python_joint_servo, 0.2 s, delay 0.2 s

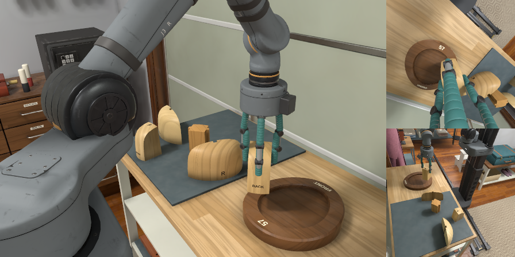R joints -43 32 42 99 -11 45 102, 558 182 171, -1 0 -100, -97 23 1, 63. Torso joints 910. Base. Camera 83 -356 612, 43 79 -44, 86 -50 -5
arm.servo_j([-0.751, 0.562, 0.734, 1.731, -0.198, 0.792, 1.777])
arm.gripper.move(0.063)
torso.move(0.910)
base.move(0.000, 0.000, 0.000)

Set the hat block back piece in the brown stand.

arm.servo_j([-0.750, 0.682, 0.799, 1.696, -0.194, 0.749, 2.209])
arm.gripper.move(0.053)
